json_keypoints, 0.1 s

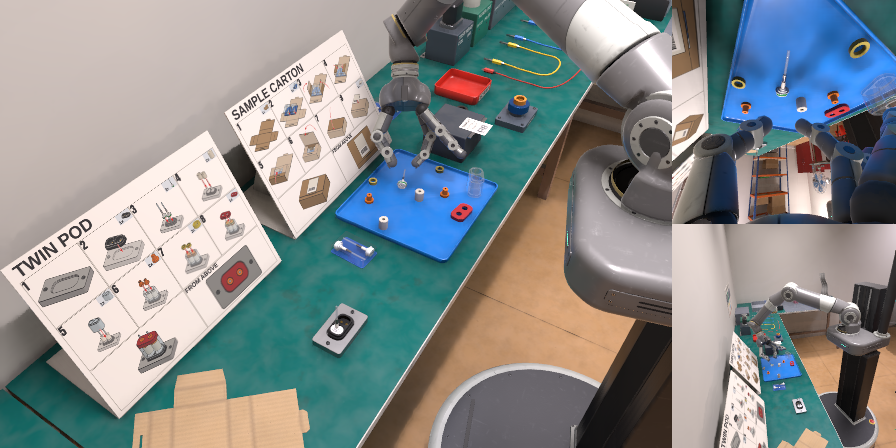R 479 -309 84, -18 58 -80, -97 -22 7, 30, tips 0 -28 176, 30 124 157, 0 26 178, -30 122 160. Camera 289 750 880, 23 -69 -68, -95 -31 -1
{"arm": {"points": [500.6, -377.7, 179.3, 503.1, -303.1, 82.0, 454.1, -314.2, 85.3], "thumb": [0.0, -28.0, 176.0], "index": [30.3, 124.3, 157.0], "middle": [0.0, 25.7, 178.1], "ring": [-30.3, 121.7, 159.7]}}

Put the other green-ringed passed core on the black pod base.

{"arm": {"points": [501.2, -379.2, 169.0, 503.2, -303.1, 72.9, 454.2, -314.1, 76.3], "thumb": [0.0, -27.9, 176.0], "index": [30.3, 123.7, 157.6], "middle": [0.0, 25.7, 178.0], "ring": [-30.3, 125.5, 156.0]}}
